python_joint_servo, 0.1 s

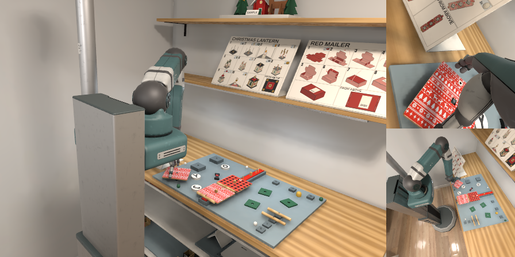R joints -36 67 119 -43 -1, 407 273 922, 1 -1 -100, 79 61 0, 96, tips 15 -27 115, 21 120 115, 4 121 116. Torso joints 905. Base. Camera -484 -718 1582, 68 66 -30, 71 -70 5
arm.servo_j([-0.633, 1.166, 2.079, -0.750, -0.025])
arm.gripper.move(0.096)
arm.move_thumb(0.015, -0.027, 0.115)
arm.move_index(0.021, 0.120, 0.115)
arm.move_middle(0.004, 0.121, 0.116)
torso.move(0.905)
base.move(0.000, 0.000, 0.000)

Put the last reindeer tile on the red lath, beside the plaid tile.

arm.servo_j([-0.636, 1.205, 2.050, -0.763, -0.022])
arm.move_thumb(0.015, -0.026, 0.115)
